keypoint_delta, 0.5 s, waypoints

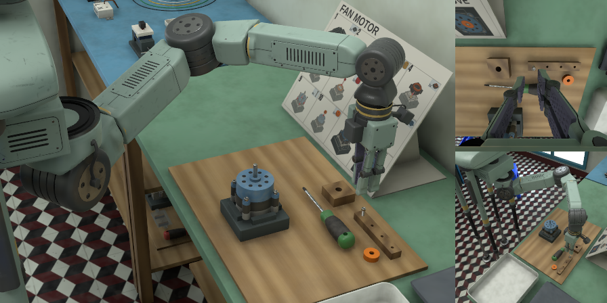R 258 754 1042, -1 100 0, 39 0 -92, 22. Base. Camera 864, 0 55 83, 100 0 0

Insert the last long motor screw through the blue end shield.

R513539499503500503503501503 B500500500
